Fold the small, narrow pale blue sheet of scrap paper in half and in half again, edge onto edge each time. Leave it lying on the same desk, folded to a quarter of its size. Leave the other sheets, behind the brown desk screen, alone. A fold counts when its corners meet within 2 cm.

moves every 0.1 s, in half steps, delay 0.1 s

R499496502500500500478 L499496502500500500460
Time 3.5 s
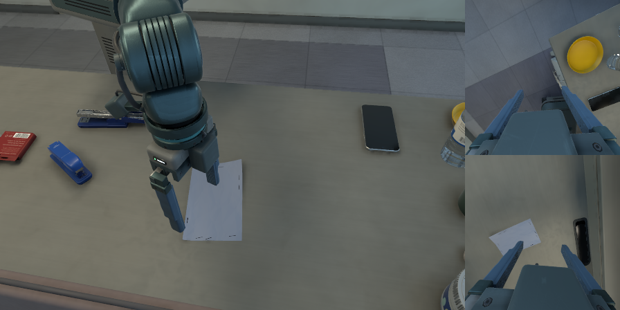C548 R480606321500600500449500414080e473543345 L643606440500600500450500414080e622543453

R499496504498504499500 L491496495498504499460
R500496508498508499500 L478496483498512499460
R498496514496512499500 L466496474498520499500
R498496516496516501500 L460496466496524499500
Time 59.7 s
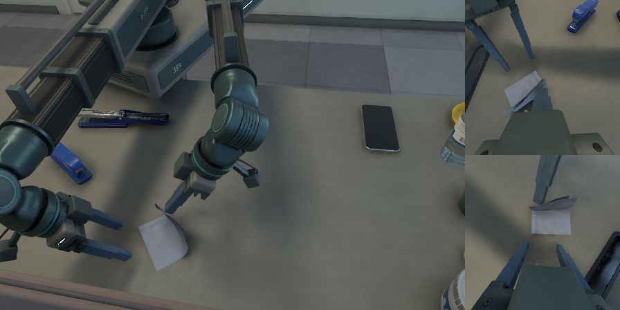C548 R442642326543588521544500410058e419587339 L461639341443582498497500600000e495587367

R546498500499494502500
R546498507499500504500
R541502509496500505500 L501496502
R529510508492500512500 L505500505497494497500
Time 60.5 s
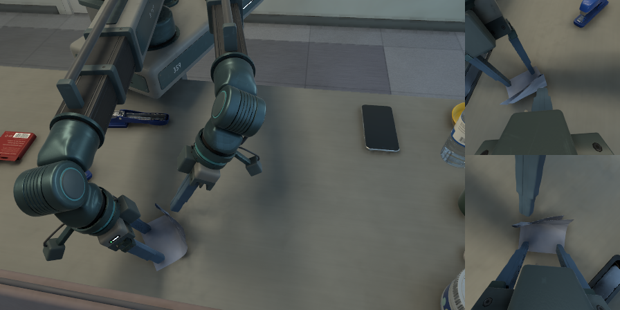C548 R454646326528595516549500413058e437587341 L464640343449585486485508599000e495587375

R499500502496500507500 L523502507496468493512
L519502499507468498500
R499498502 L516504494514468502530
L513508489516472500500
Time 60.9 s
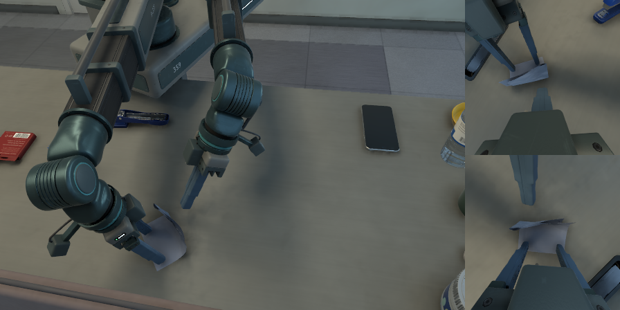C548 R454647326524596514549500413058e440586343 L468641343457586475463508592000e494586385

L512508489515478500540
L510506488511486499534
L506504487505494497527
L502502486503500497500
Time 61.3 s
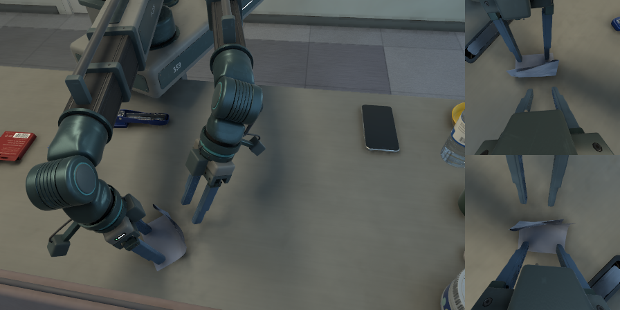C548 R454647326524596514549500413058e440587343 L471643341461589477450500586046e494587381

L499500487
hold
L500498500
hold
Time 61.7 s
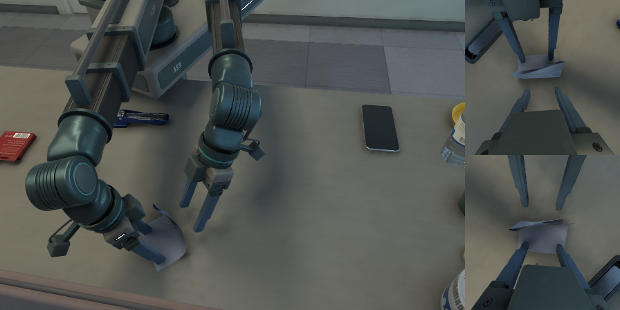C548 R454647326524596514549500413058e440587343 L471643338462590478450500587052e494587377

L500498500
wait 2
L491496495498500501500
L480494490497500503500
L475494487
L475496485
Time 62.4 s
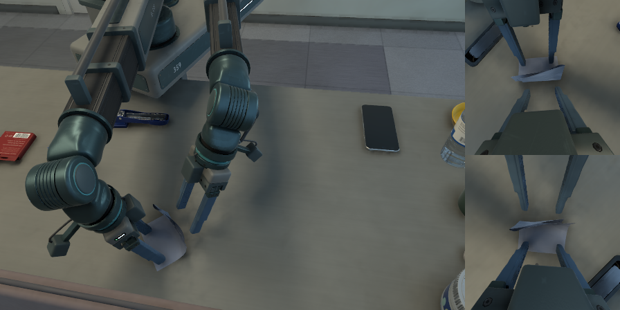C548 R454647326524596514549500413058e440587343 L469643338461589477450500587052e492587377

L477500487501500498500
L480502490503500497500
L486504492504500495500
R499498502500500500500 L491504495504500493500
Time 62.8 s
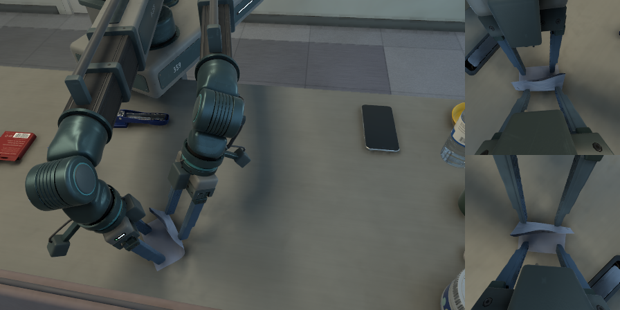C548 R454647326524596514549500413058e440587343 L464643334461590478450500587052e488587373

R498494501504500495500 L492504498504500493500
R496490499507500490500 L494502498
R491486495508500486500 L496502499502500494500
R481482493508500486500 L498500501502500494500
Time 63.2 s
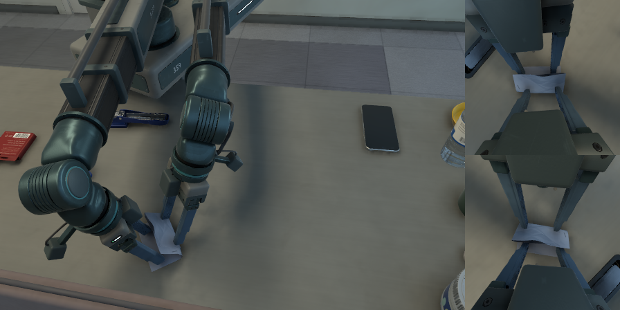C548 R454646326528595516549500413058e438587341 L462644333465592480450500587052e484587371

R470482487508500486500 L498500501504500495500
R464480481508500488500 L498500499504500495500
R457482475505500489500
R451486474505500491500
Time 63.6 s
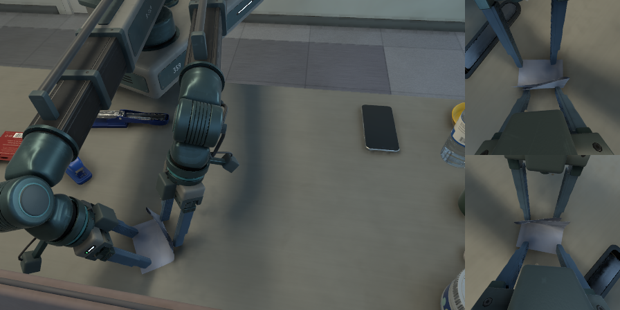C548 R448644323538590522549500413058e428587335 L461646333469593482450500587052e482587369

R453488474504500493500
R450490469
R460492472
R464488473 L494500498
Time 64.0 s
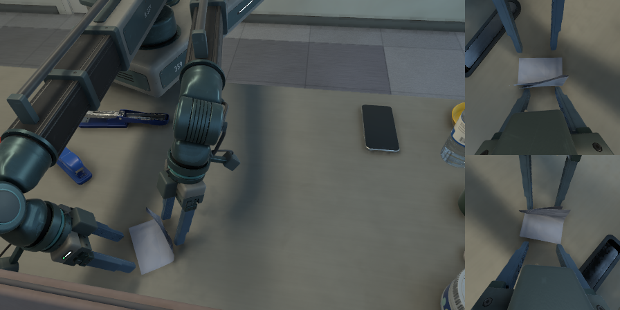C548 R443643321539590520549498413058e422587333 L462645333469594482450500587052e482587369

R468484474 L494500500
R468482474
R469482477512500487500
R496500499500500500500 L496498499
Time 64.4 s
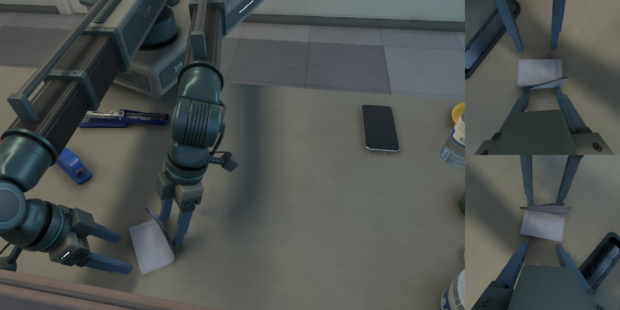C548 R442643321538590519549498413058e422587333 L461645333469594482450500587052e481587369

L496498499
R508488502 L501496502
R504488499 L507496504
R507490504 L505498504
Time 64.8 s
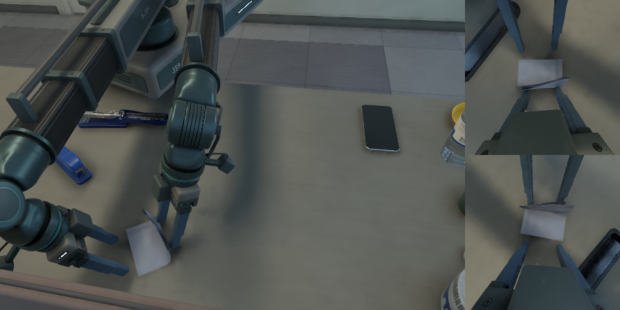C548 R440644320537592517547497412058e422587334 L460645332470594482450500587052e480587369

R507494504
L501498502
R505494505 L499498502
R507494510505502497500 L500498500500502500500
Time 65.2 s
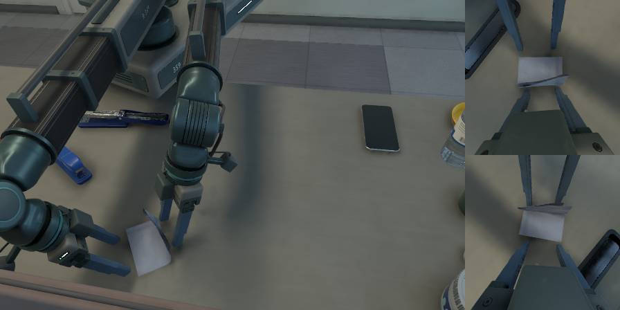C548 R441644320538591517547497412058e422586334 L461645333470594482450500587052e481586369

R512492518509508498500 L500496500499504502500
R517492519508508500500 L503494503497506503500
R522494519504504501500 L507492506497510503500
R521496514 L507492506496510505500
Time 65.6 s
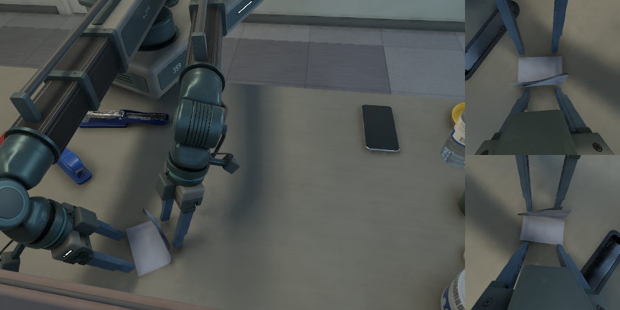C548 R443644322539590519543500410058e423587335 L461645333468593482453500588052e482587369

R520496510 L507490504498508506500
R515500506496500505500 L503490503498504506500
R509508505494500513500 L499490502498502506500
R503508505494500515500 L498490501496500505500
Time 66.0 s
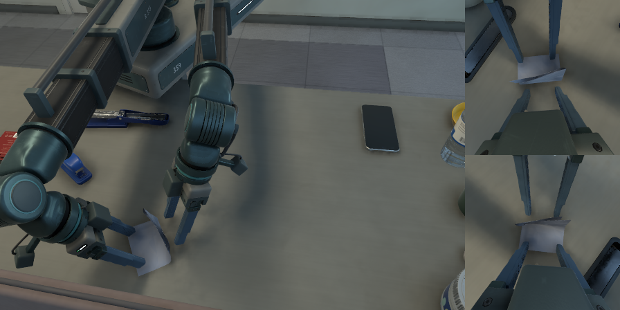C548 R447644324537591518543501410058e428587337 L463644333463591483458500591052e486587369

R501506502494500513500 L499490502496500505500
R499504502493500510500 L498490501496500505500
R499502502496500507500
R499498502499500504500 L500494500499500502500
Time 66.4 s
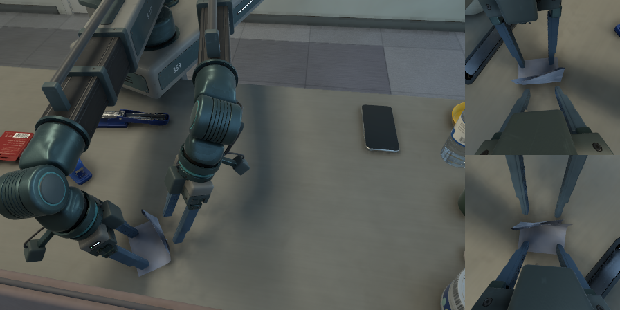C548 R448647324528595514543501410058e433587340 L462643333459589481458500591052e488587371

R500496500499500502500
R499496502
hold
L499496502
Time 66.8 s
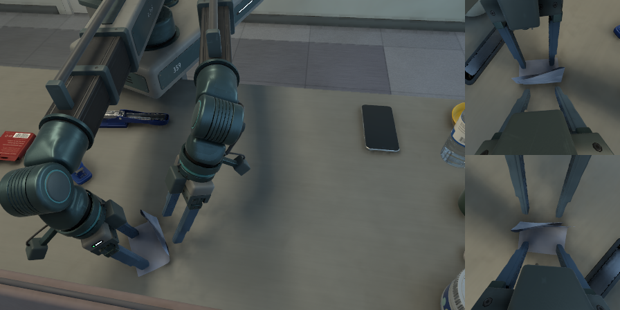C548 R448647324527595514543501410058e434587341 L462643333459589481458500591052e488587370

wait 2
R499496502499500502500 L496496501
R499498502 L488498497
R499498502499500502500 L483498493501500498500
L481500493
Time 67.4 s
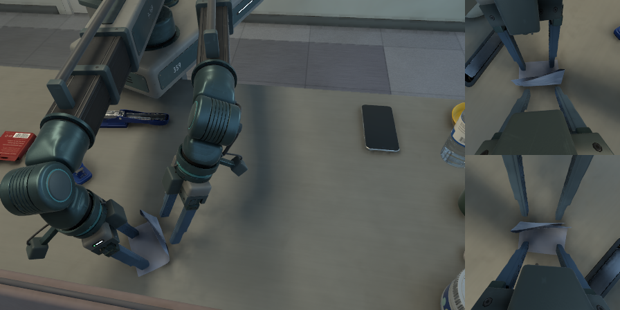C548 R448647324526596513543501410058e434587341 L461643333459589481458500591052e487587370

L481502493501500496500
L485504494502500494500
L489506495505500491500
L490508497505500489500
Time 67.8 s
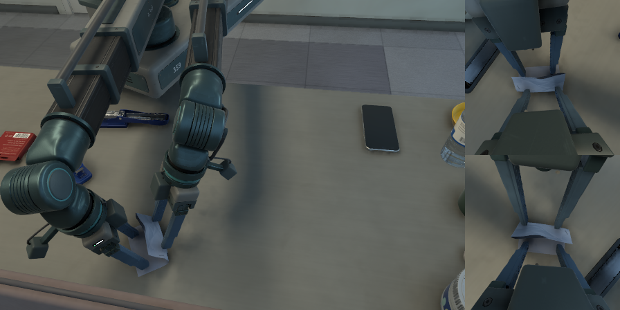C548 R448647324526596513543500410058e434587341 L457644331462591482458500591052e482587368

L492506498505500489500
L494506498505500491500
L496504499505500491500
L496504501502500492500
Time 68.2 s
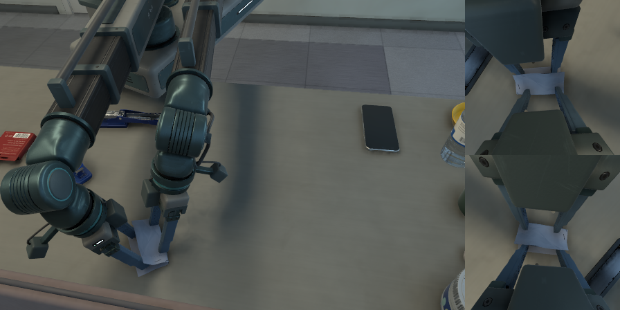C548 R448647324526596513543500410058e434587341 L456646330469594486458500591052e477587364

L496502501502500494500
L498500501503500497500
hold
hold
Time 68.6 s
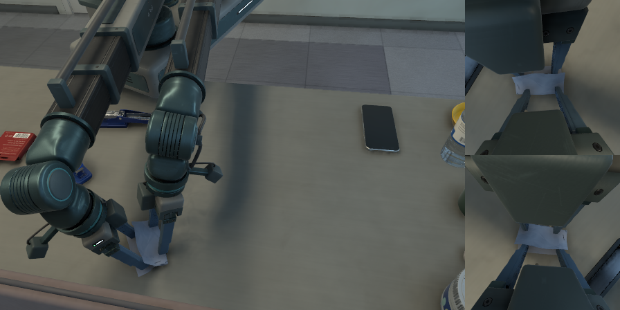C548 R448647324526596513543501410058e434587341 L455647330473596487458500591052e474587363

hold
L498494501496500505500
L498488501495500511500
L498486499494500515500
L499486498492500512500
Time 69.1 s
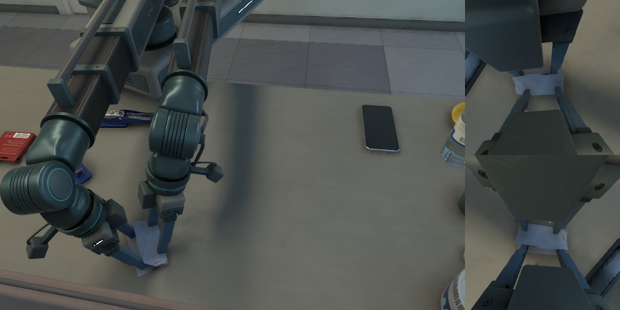C548 R448647324526596513543500410058e434587341 L455646330470594486458500591052e476587364

L498490499496500507500
L498494501
L498502499502500494500
L498506499505500489500
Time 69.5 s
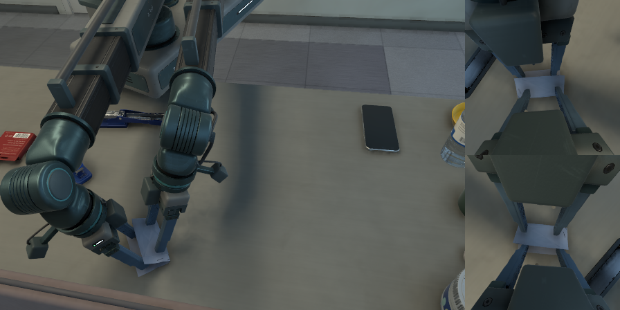C548 R448647324526596513543500410058e434587341 L454644330464592483458500591052e478587365

L500508500505500489500
L501506502505500489500
L499504502505500491500
hold
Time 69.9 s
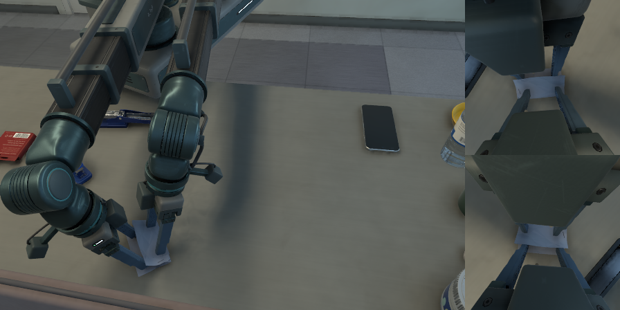C548 R448647324526596513543500410058e434587341 L454646330471595486458500591052e474587363

L499500502501500496500
hold
hold
hold
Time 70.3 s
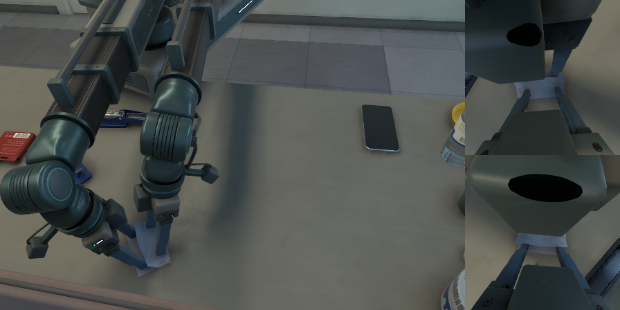C548 R448647324526596513543500410058e434587341 L454647330474596488457500591052e473587362

R502494501501502496500
R500492500504504493500
R490492497504504493500
R483494493502506494500
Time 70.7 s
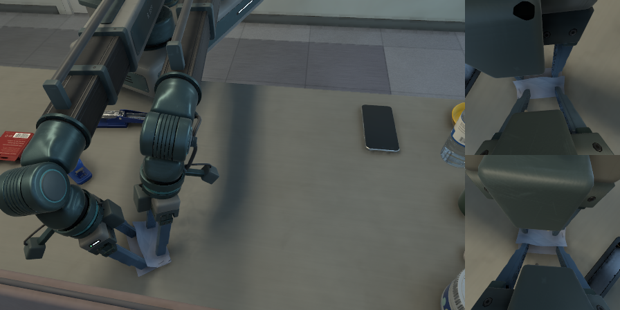C548 R448646324529595514541501409058e433587341 L454647330474596488457500590052e473587362

R477494492501512496500
R475494493501520498500
R472494496501526496500
R470490502502530492500
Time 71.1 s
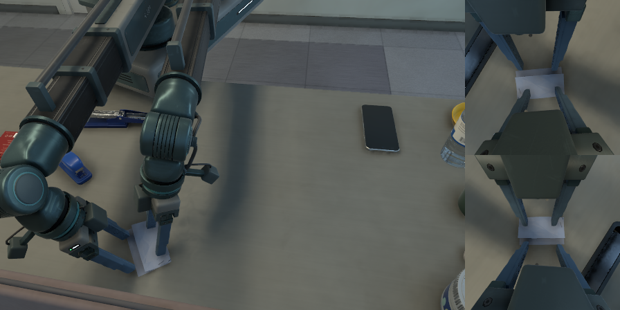C548 R442645322534594511530500405058e426587340 L454647330474596488457500590051e473587362

R469488508503534490500
R470488512501536490500
R474490511500532492500
R481490509500524494500
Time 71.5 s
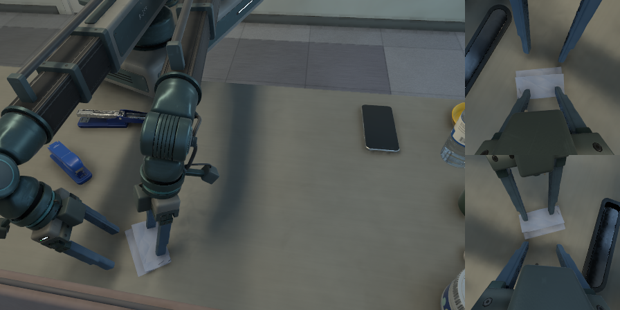C548 R436644324542591502505500400058e417587346 L454647330474596488457500590051e473587362

R490494506501512496500
R497496503
hold
hold
L499492502498502506500
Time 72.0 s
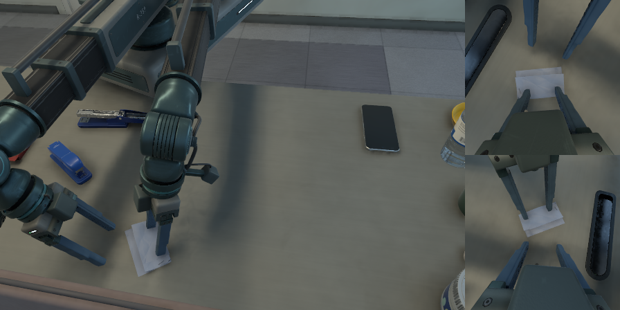C548 R434643325545589499497501400058e413587350 L454647330474596488457500591051e473587362

L499488502494502513500
L501480502490500520500
L501472502487500523500
L503472503490500522500
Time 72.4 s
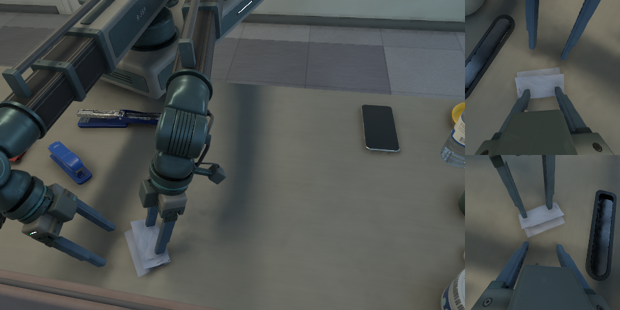C548 R434643325545590500497501400058e413587349 L454645330464592483458500591052e477587365

L503474503491500518500
L501482502495500511500
hold
hold
